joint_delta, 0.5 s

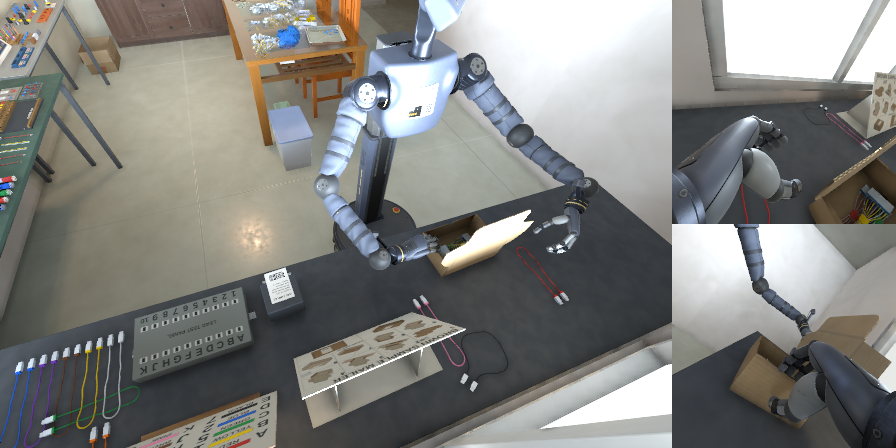R joints 35 38 -50 66 138 -70 -104, 506 -135 69, 2 68 -73, 0 73 68, 41, tips 16 20 124, 21 74 126, 4 77 126, -13 75 122, -28 76 109. L joints 47 32 -30 56 94 -61 -2, 672 211 160, -14 -75 -64, -98 18 0, 59, tips 15 -10 124, 21 -84 126, 4 -84 125, -12 -85 122, -27 -86 109. Torso joints 729. Base. Camera 929 -693 1012, -55 25 -80, 39 92 2

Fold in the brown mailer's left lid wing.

R505491483485478508507484t500500500i499490498m500480496r500500500l500500500 L434530496638472539588500t500500500i500500500m500500500r500500500l500499500 T499 B500500500
